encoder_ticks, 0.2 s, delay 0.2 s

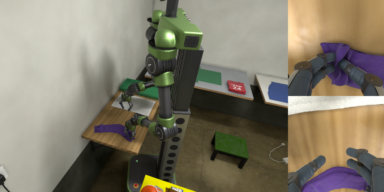R joints -20 -36 117 -32 -53 -126, 278 -197 916, 0 0 -100, -94 34 0, 38, tips 0 -28 146, 12 27 147, -12 27 146. L joints -60 -26 95 -33 -37 -129, 227 38 820, 0 0 -100, 87 -50 0, 2, tips 0 12 146, 12 -7 147, -12 -7 147. Torso joints 815. Base. Camera 191 1087 1959, -4 -82 -57, -100 0 7
1815,1635,3378,1685,1450,610,38,0,-28,146,12,27,147,-12,27,146,1367,1747,3126,1677,1630,579,2,0,12,146,12,-7,147,-12,-7,147,815,0,0,2048

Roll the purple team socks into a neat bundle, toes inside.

1817,1636,3378,1686,1451,608,38,0,-28,146,12,27,147,-12,28,147,1371,1750,3147,1693,1609,560,0,0,1,141,12,1,144,-12,0,144,815,0,0,2048
